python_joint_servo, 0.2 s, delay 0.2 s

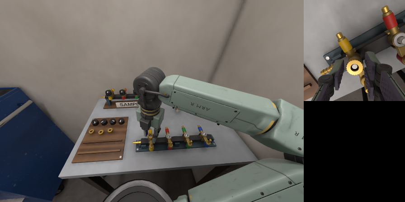R joints 100 110 -58 139 -53 93 89, 465 -92 86, 0 0 -100, -68 -73 0, 32. Torso joints 586. Base. Camera 237 -26 467, 73 -23 -64, -30 -95 0
arm.servo_j([1.747, 1.920, -1.010, 2.434, -0.923, 1.632, 1.562])
arm.gripper.move(0.032)
torso.move(0.586)
base.move(0.000, 0.000, 0.000)

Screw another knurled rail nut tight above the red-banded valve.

arm.servo_j([1.720, 1.951, -0.957, 2.382, -0.868, 1.666, 1.543])
